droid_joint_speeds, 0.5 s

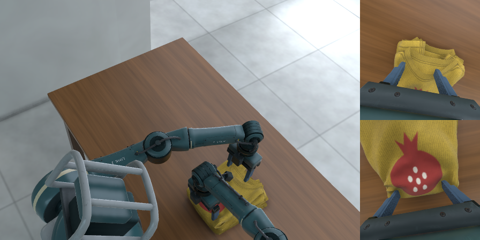R joints 109 19 -105 106 100 -77 90, 408 -24 864, 9 -1 -100, -10 -99 0, 104. L joints 98 -14 -104 22 -70 96 34, 583 -18 885, -8 1 -100, -2 -100 -1, 71. Torso joints 266. Base. Camera -134 -429 2132, 45 44 -78, 74 -67 4

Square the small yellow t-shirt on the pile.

[0.00, 0.00, 0.00, 0.00, 0.00, 0.00, 0.00, 0.06, 0.02, 0.16, -0.01, 0.20, 0.01, -0.04, 0.31, 0.54, 0.000, 0.000, 0.000, 0.000]
